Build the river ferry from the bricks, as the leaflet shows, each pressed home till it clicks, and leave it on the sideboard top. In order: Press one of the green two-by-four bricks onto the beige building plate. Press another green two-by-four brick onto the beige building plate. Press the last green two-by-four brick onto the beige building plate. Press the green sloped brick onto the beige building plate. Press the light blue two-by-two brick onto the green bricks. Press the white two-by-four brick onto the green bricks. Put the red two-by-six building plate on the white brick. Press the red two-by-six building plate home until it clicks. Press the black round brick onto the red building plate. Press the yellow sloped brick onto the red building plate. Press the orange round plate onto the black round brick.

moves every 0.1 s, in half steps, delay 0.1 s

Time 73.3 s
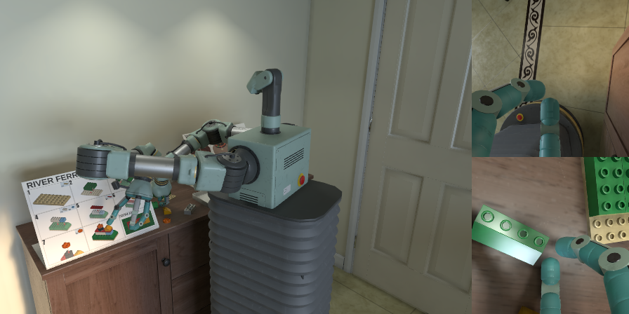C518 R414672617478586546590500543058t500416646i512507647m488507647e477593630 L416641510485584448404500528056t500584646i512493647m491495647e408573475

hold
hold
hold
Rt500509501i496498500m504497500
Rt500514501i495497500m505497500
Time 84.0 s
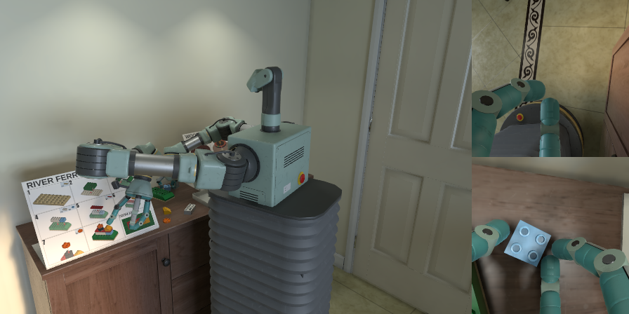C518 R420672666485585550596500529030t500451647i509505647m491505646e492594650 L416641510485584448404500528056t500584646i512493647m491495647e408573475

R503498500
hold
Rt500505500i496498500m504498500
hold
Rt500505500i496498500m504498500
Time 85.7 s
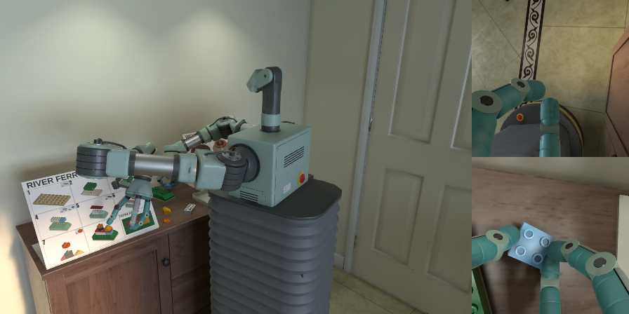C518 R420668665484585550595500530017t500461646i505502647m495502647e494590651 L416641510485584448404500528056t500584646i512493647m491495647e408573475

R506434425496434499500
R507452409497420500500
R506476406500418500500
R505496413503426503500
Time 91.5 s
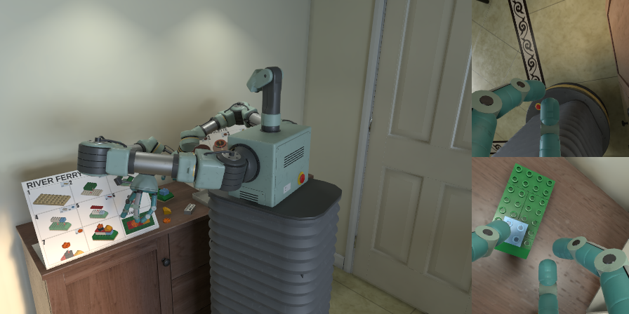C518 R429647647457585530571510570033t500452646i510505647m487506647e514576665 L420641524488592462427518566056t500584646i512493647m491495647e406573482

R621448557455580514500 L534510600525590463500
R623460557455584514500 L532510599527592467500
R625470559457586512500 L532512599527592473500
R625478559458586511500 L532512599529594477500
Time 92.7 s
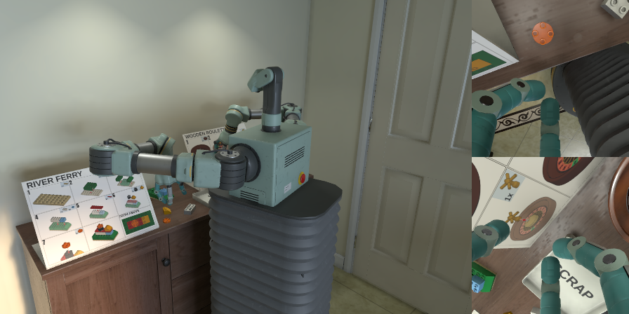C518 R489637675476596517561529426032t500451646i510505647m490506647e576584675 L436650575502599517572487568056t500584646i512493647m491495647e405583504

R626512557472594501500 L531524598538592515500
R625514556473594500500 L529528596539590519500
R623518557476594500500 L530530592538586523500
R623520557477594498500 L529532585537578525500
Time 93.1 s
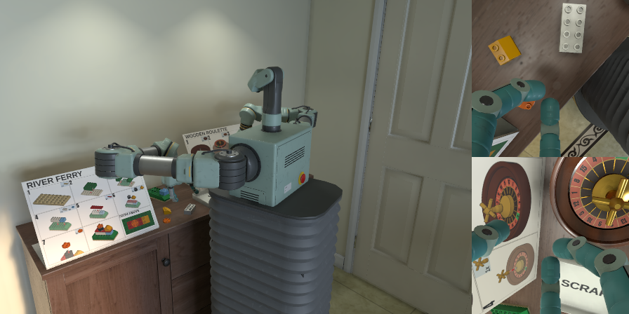C518 R510640685482598512514515402032t500451646i510505647m490506647e592587670 L441654592507594534597485520056t500584646i512493647m491495647e406589511

R623524557479594497500 L525534571532566524500
R622528556480594495500 L518534554526550518500
R623532554483594495500 L512528535518534513500
R623536554484594494500
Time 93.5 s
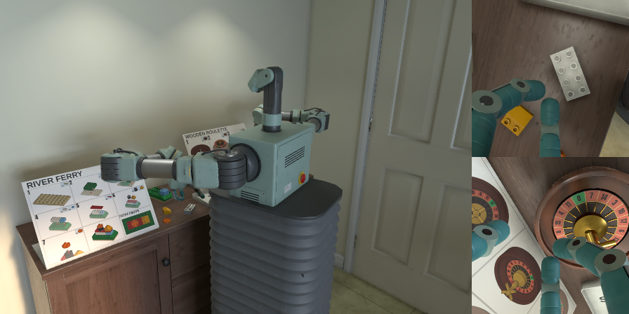C518 R530644695489599507462503407032t500451646i510505647m490506647e604588664 L445659605511588547598497483056t500584646i512493647m491495647e407595516

R620542555485592492500 L502506504
R619550553487590491500e527510482 L500500500e501504501
R612558549490584491500
R600568544492576490500
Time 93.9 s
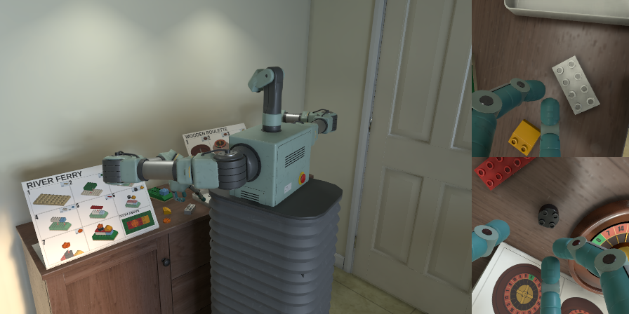C518 R550652704496600502421498439032t500451646i510505647m490506647e610589660 L445661606511587549597500478056t500584646i512493647m491495647e407596516

R578570536495560493500
R555566523497542495500
R532550512500524497500
R516530503500512497500
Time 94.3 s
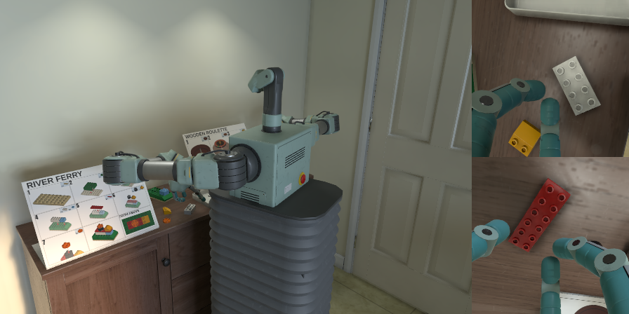C518 R563663710500600499405500468032t500451646i510505647m490506647e610590660 L445661606511587549597500478056t500584646i512493647m491495647e407596516

hold
hold
hold
hold
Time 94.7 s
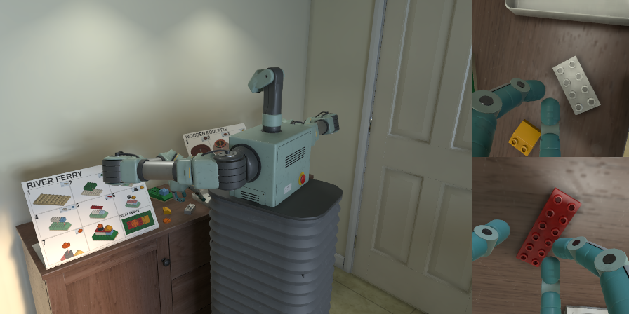C518 R564666710501600499404501471032t500451646i510505647m490506647e610590660 L445661606511587549598500478056t500584646i512493647m491495647e407596516

hold
hold
R497496495
L501496496
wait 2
L500498497
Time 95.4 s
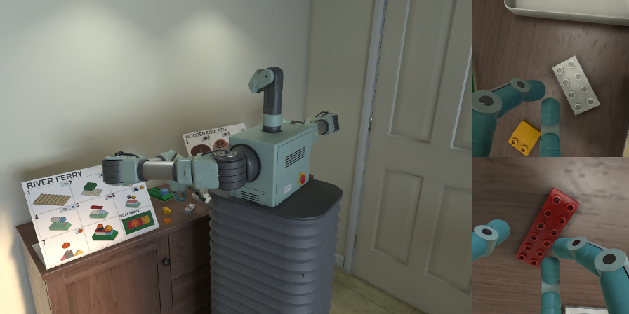C518 R563666710501600499404501471032t500451646i510505647m490506647e610590660 L445661606511587549598500478056t500584646i512493647m491495647e407596516

hold
R500496497
Lt500490501i496502500
Lt500485503
Lt500485503i497502500
Lt500483502
Lt500486500
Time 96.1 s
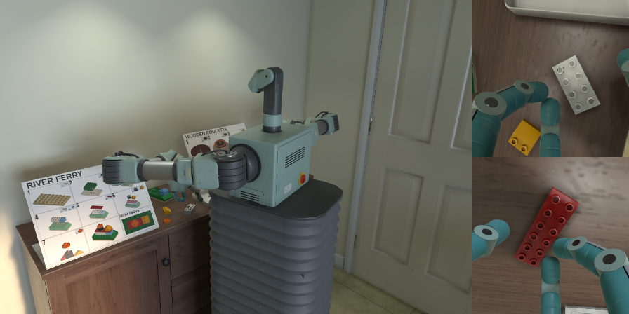C518 R563666710501600499404501471032t500451646i510505647m490506647e610590660 L445661606511587549598500478043t500569649i509495647m491495647e407596516

Lt500488499
Lt500489498
Lt500492498
hold
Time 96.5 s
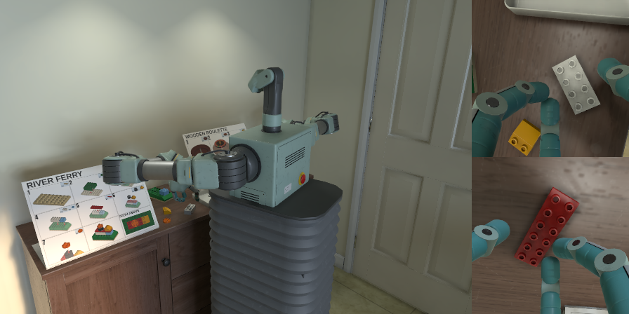C518 R563666710501600499404501471032t500451646i510505647m490506647e610590660 L445661606511587549598500478032t500552648i509495647m491495647e407596516

hold
hold
L501512496501500501500
L500528494
L500544494
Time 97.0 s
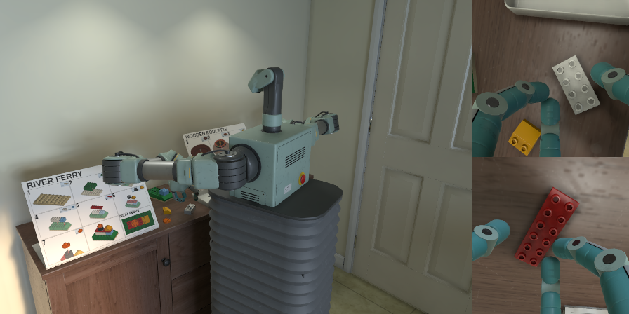C518 R563666710501600499404501471032t500451646i510505647m490506647e610590660 L445662606511587549598500478030t500549647i509495647m491495647e407597516

L498550496
L500546497
L503536497
L501522499
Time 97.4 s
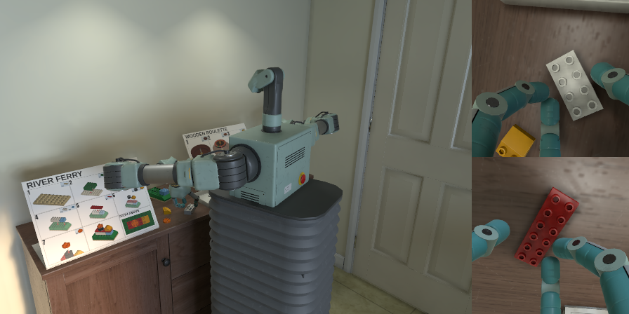C518 R563666710501600499404501471032t500451646i510505647m490506647e610590660 L445670606511587549598500478030t500549647i509495647m491495647e408603516

hold
hold
hold
hold
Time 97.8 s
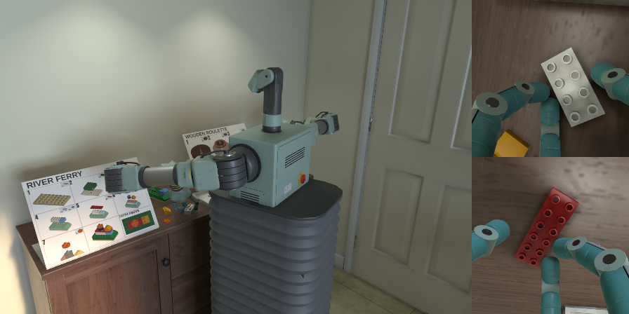C518 R563666710501600499404501471032t500451646i510505647m490506647e610590660 L445672606511587549598500478030t500549647i509495647m491495647e408604516

Lt500495500i496502500m505503500
hold
Lt500495500i495503500
Lt500495500m503502499
Lt500495500
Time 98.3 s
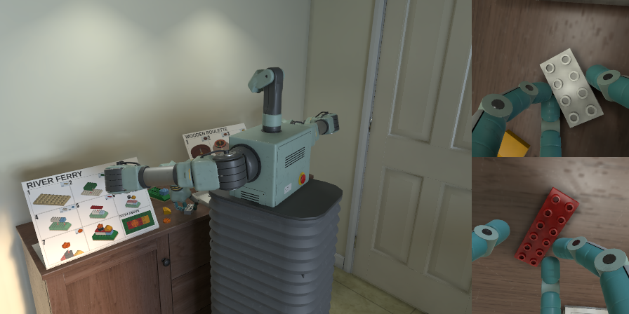C518 R563666710501600499404501471032t500451646i510505647m490506647e610590660 L445672606511587549598500478023t500543647i507497648m493497648e408604516

Lt500499499i496501498m504502498
Lt500488497i483509489m517509489
Lt500476493i471516476m529516476
L500496497t500468489i464520465m536520465
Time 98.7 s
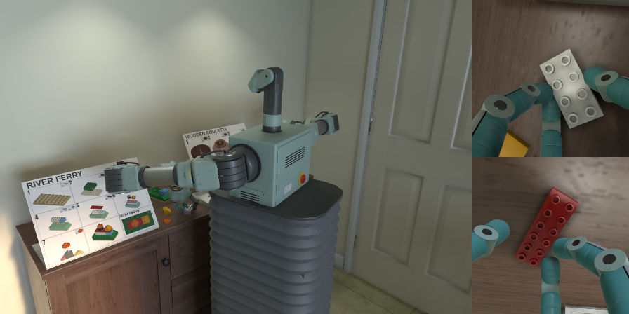C518 R563666710501600499404501471032t500451646i510505647m490506647e610590660 L445672606511587549598500478019t500541646i505498647m495498647e408604516

L501492496
L500478497t500469488m536519465
L499458499501498499500
L485436511499486499500
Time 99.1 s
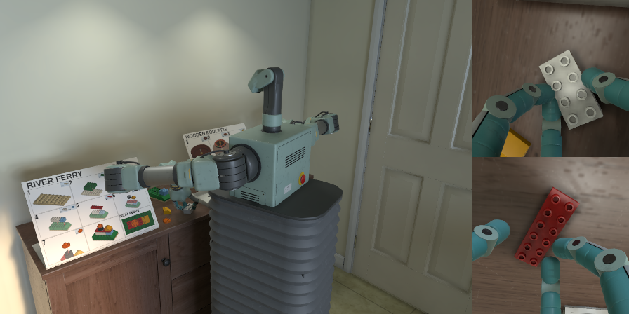C518 R563666710501600499404501471032t500451646i510505647m490506647e610590660 L445670606511586549598500478017t500539646i504498647m495498647e408602516

L466418529493468499500
L440416551490448499500
L420426571489430498500
L407444583490418499500
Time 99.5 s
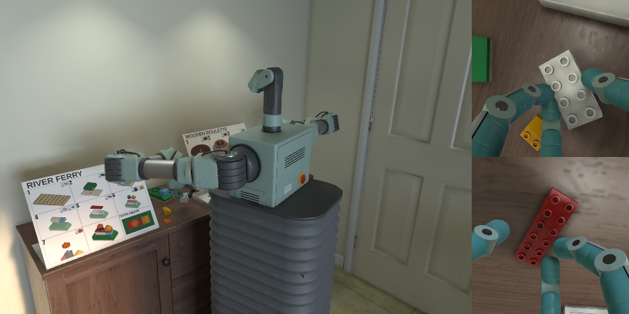C518 R563666710501600499404501471032t500451646i510505647m490506647e610590660 L436658613500589546600499502017t500539646i504498647m495498647e408593522

L400458590493410502500
L397472590497408503500
L396482592503406505500
L400496587507410507500
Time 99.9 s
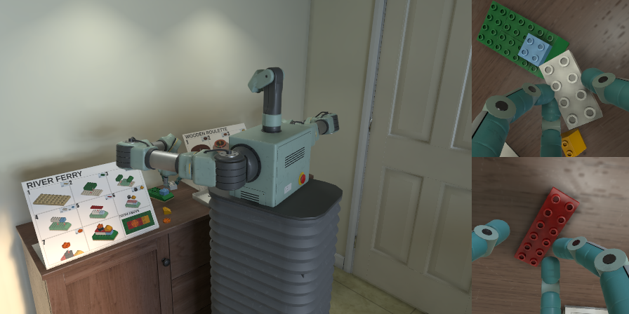C518 R563666710501600499404501471032t500451646i510505647m490506647e610590660 L419652628478590538586500550017t500539646i504498647m495498647e415589538

L408508581509418508500
L427522563509434508500
L450534541507456507500
L471534520506476505500
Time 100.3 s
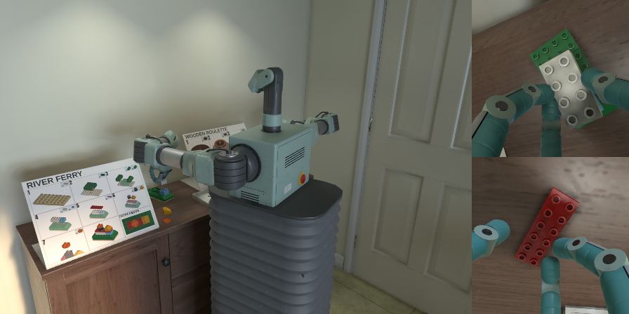C518 R563666710501600499404501471032t500451646i510505647m490506647e610590660 L406655640461588529560500580017t500539646i504498647m495498647e424592553

hold
hold
hold
L501500499
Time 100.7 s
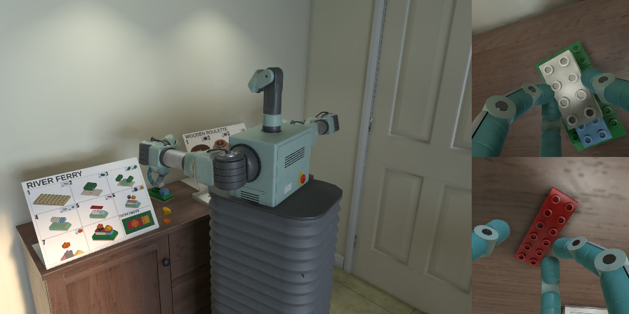C518 R563666710501600499404501471032t500451646i510505647m490506647e610590660 L404658641459587528556500583017t500539646i504498647m495498647e426594554

hold
hold
L501502496497500506500
L500508494496502510500
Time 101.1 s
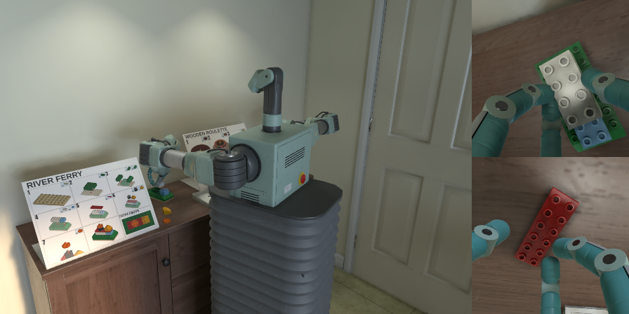C518 R563666710501600499404501471032t500451646i510505647m490506647e610590660 L404659641458586528556500583017t500539646i504498647m495498647e426595555

L500518494
L501524496
L503526494500500503500
L503524494
